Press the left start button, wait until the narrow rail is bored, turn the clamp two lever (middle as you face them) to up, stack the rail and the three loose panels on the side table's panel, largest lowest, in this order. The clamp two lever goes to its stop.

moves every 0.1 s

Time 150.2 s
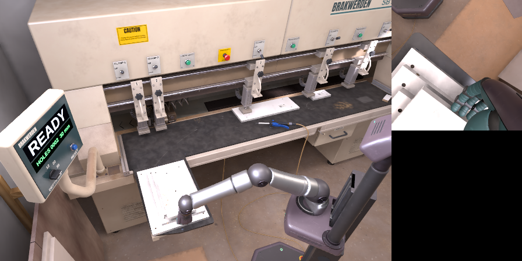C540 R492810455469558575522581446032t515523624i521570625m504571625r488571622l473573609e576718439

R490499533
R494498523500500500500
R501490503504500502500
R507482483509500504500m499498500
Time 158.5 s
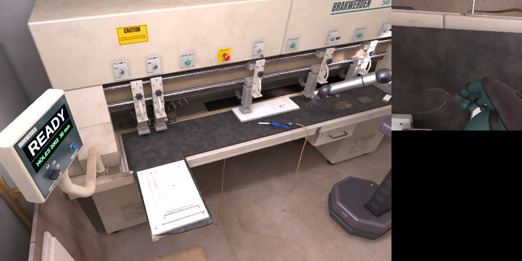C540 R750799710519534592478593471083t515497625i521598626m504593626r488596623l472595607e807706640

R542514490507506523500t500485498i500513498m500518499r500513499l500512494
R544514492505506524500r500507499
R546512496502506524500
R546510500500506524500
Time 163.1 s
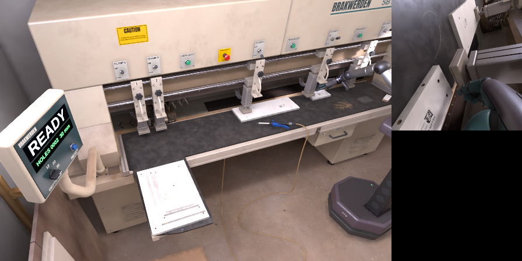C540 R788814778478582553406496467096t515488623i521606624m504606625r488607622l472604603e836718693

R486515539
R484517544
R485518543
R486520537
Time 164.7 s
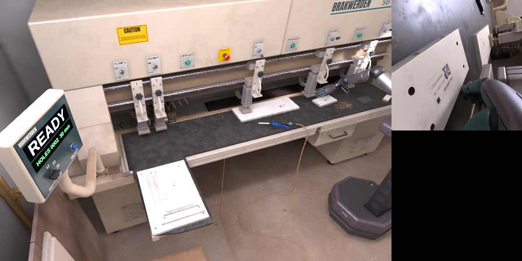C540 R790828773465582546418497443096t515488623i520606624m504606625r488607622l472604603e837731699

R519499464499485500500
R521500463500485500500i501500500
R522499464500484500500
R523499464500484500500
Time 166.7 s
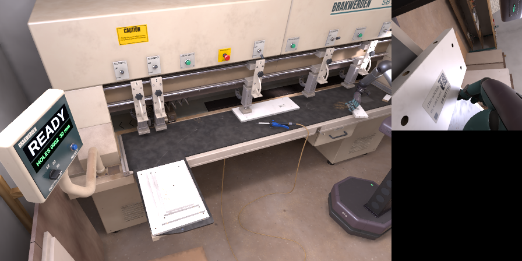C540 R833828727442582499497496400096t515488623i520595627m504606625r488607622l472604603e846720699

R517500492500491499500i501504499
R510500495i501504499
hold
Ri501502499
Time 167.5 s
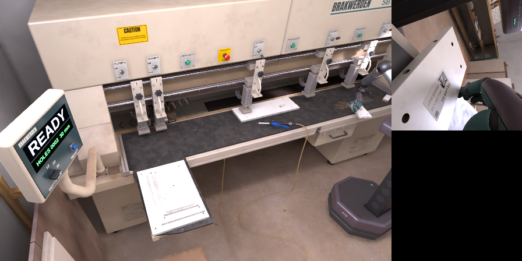C540 R836828726443582495503496400096t515488623i521599626m504606625r488607622l472604603e846720699

R489496500
R488481500i500501500
R491463500i500507498
R494450499i500507498
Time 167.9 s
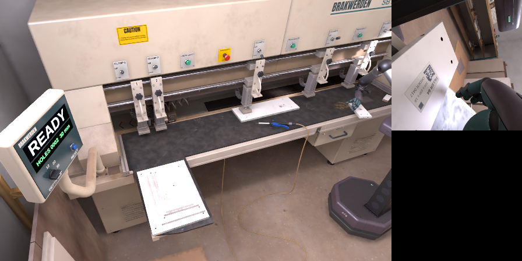C540 R833824726443582495503496400096t515488623i521600626m504606625r488607622l472604603e845717697

R497447499i500506498
R498460499
hold
R500491499
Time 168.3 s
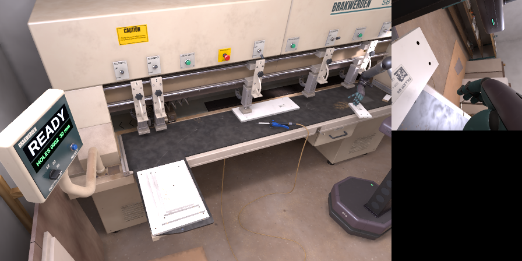C540 R832810726443582496503496400096t515488623i521606624m504606625r488607622l472604603e845709691

hold
hold
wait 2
B494502500
B485505501
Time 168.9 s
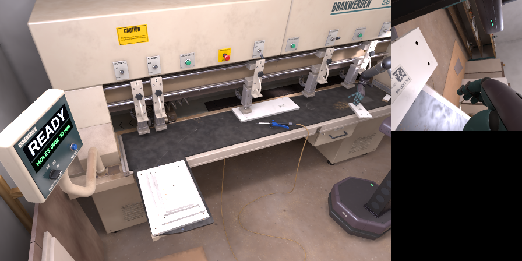C540 R832810726443582495503496400096t515488623i521606624m504606625r488607622l472604603e846709690

B473509502
B463512502
B454515503
B447517503
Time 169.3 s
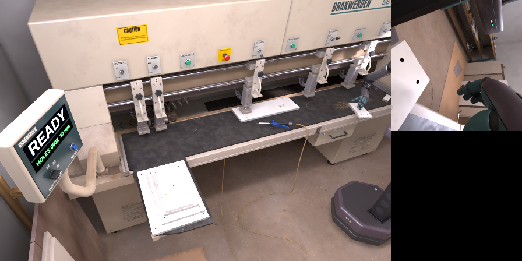C540 R834810713443582495503496400096t515488623i521606624m504606625r488607622l472604603e848708675

B441519504
B438520504
B436521504
B437520503
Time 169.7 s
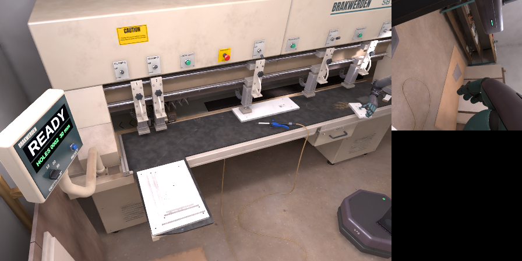C540 R839810682443582494505496400096t515488623i521606624m504606625r488607622l472604603e853708648

B439519503
B444518504
B450516503
B459514503
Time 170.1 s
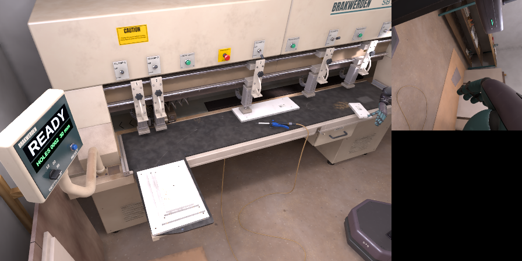C540 R843810656443582494505496400096t515488623i521606624m504606625r488607622l472604603e857709622

B468511502
B478507501
B488503500
hold
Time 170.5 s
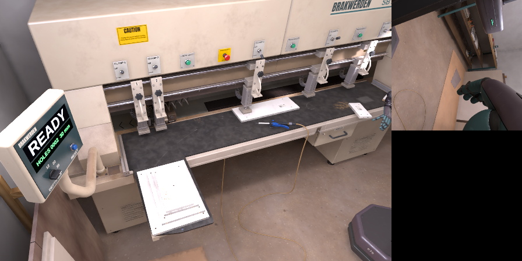C540 R845809645443582494506497400096t515488623i521606624m504606625r488607622l472604603e860709612

hold
hold
hold
hold
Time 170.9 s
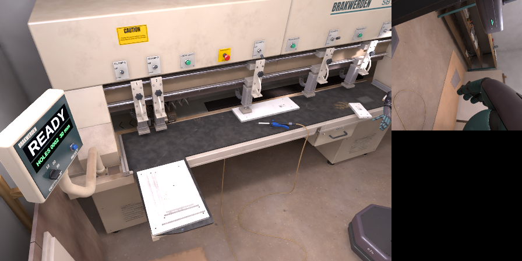C540 R845810646443582494506496400096t515488623i521606624m504606625r488607622l472604603e860709612

hold
hold
R501502498501501500500t500501500i500498501m500499500r500499500l500499501
R501512490507504500500t500512501i500483501m500488500r500488500l500491505
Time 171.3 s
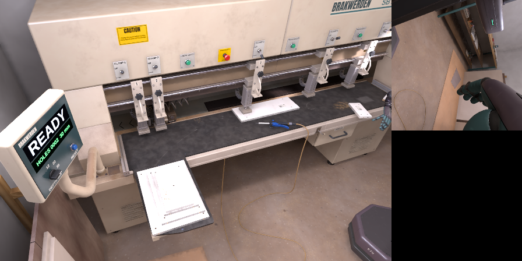C540 R845810646443582494505497400096t515489623i521605624m504605625r488606622l473603603e860709612

R501525482514507500500t500512501i500484501
R501534475519510500500t500515501i500488500m500488500r500489500l500492504
R501538474522512499500t500513500i500489500m500488500r500489500l500492503
R500538476523512498500t500513500i500487500m500488500r500488500l500491502
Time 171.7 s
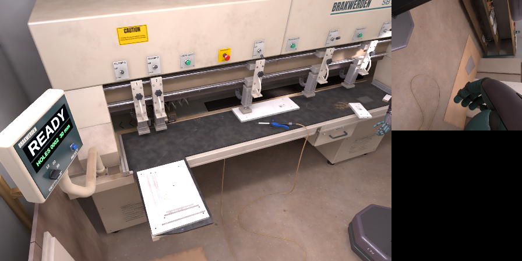C540 R845821640443581517494517402065t515507624i521585626m504588625r488589622l473591609e858704607

R500537479523512497500t500512500i500488500m500488500r500489500l500489501
R499534484523512497500t500511500i500488500m500488500r500488500l500487500
R500531488523512496500t500510500i500495500m500488500r500488500l500488500
R500526496523511494500t500508500i500495500m500495500r500495500l500495500
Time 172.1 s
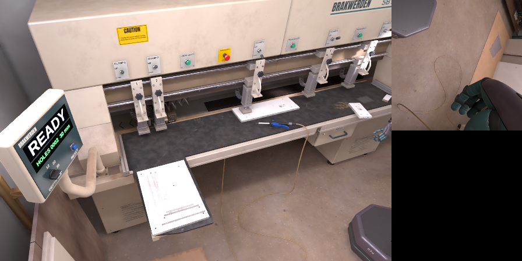C540 R844830636448575541484539409040t515519624i521572626m504575625r488576622l473577609e858701603

R500520502523510492500t500502500m500496500r500495500l500496500
R499512511522509491500t500499500i500499500m500499500
R500505518522509490500t500503499i500497499m500497499
R502497525522508489500t500499500i500499500m500499500
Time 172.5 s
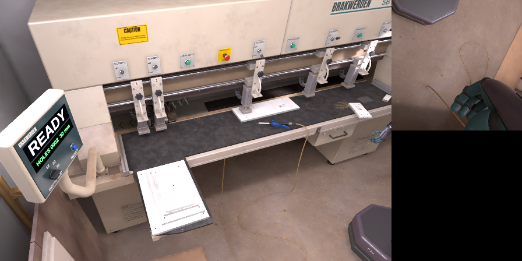C540 R844835640459565564479561424034t515522624i521570625m504571625r488571622l473573609e856700601

R503492531522508488500t500505500i500497500m500499500
R505487535522507488500t501509499i500496500m500498500
R507484537522507488500t500501500i500501500m501500500
R509483539522507488500
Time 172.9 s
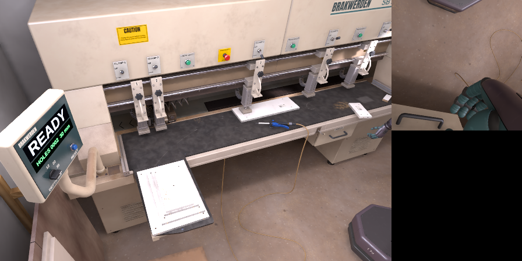C540 R846831653474550583483582446027t515527624i521568625m504570625r488571622l473573609e850699596

R511483539522506488500m500501500
R513485539523506489500
R515486539524506489500
R518490538524506490500
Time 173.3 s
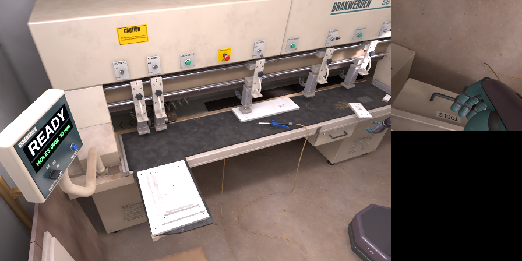C540 R850826666485530594491594468032t515524624i521570625m504570625r488571622l473573609e834707588

R520493537525507490500
R523500535525507491500
R524505531524506492500
R519505522518504495500
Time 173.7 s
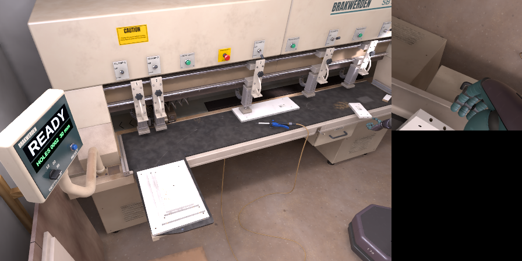C540 R857826677494507600499600493032t515524624i521570625m504570625r488571622l473573609e817728581

hold
hold
hold
hold
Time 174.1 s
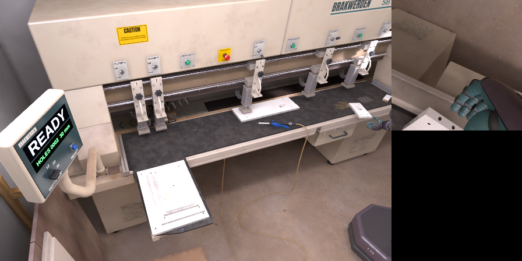C540 R859826679495500600500600500032t515524624i521570625m504570625r488571622l473573609e813738580

hold
hold
hold
R501500500
hold
R502500500
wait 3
R501505510
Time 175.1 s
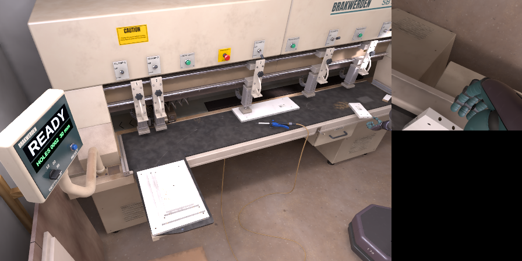C540 R859826679495500600500600500032t515524624i521570625m504570625r488571622l473573609e813739580

R501511521
R501514530
R501513532
R501508532
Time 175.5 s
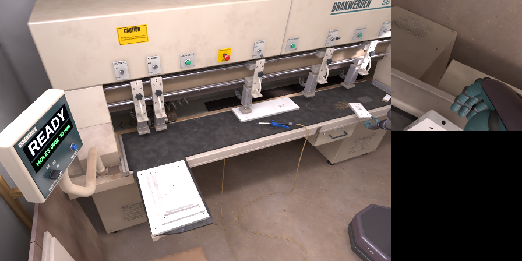C540 R858830687495500600500600500032t515524624i521570625m504570625r488571622l473573609e815743585

R501504531
R500501531
R501500531
R500499531
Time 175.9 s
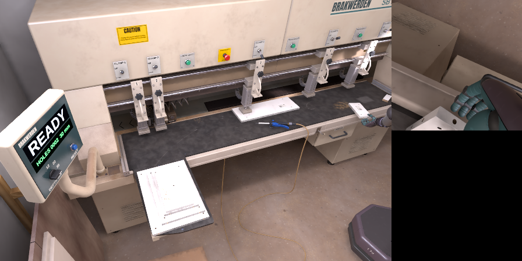C540 R858831697495500600500600500032t515524624i521570625m504570625r488571622l473573609e818744592

R501499529
R501499521
hold
hold
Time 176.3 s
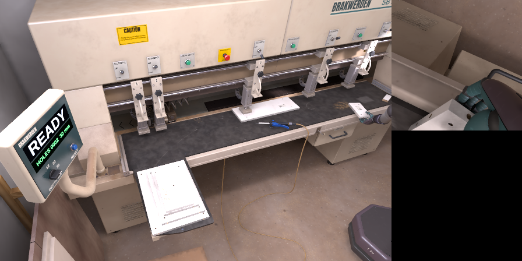C540 R858831704495500600500600500032t515524624i521570625m504570625r488571622l473573609e821744597

hold
hold
Rt500505500i500495500m500495500r500495500l500495500
hold
Ri500495500m500495500r500494500l500495500
